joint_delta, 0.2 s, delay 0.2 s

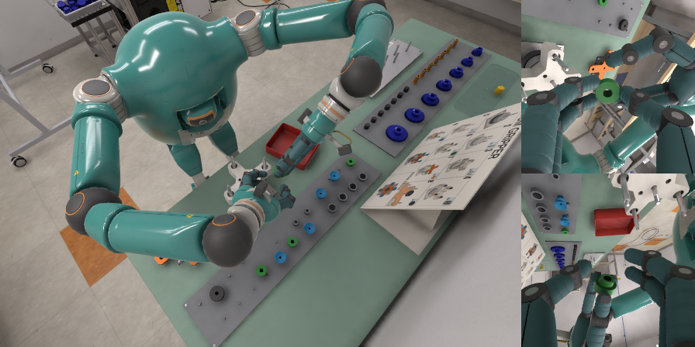R joints 113 47 -56 67 -46 94 26, 522 -5 234, -43 63 -65, -86 -50 9, 36, tips 0 -27 145, 12 25 146, -12 26 147. L joints 122 71 -73 98 -45 61 -15, 515 30 257, -2 -73 -68, 41 -63 66, 21, tips 0 20 146, 12 -17 147, -12 -18 146. Torso joints 374. Base. Camera 745 -158 756, -43 25 -87, 57 82 -5

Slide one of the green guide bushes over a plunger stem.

R502500500500500501501499t500500500i500500500m500500500 L519519494488524524483486t500494498i500505499m500504499 T499 B500500500
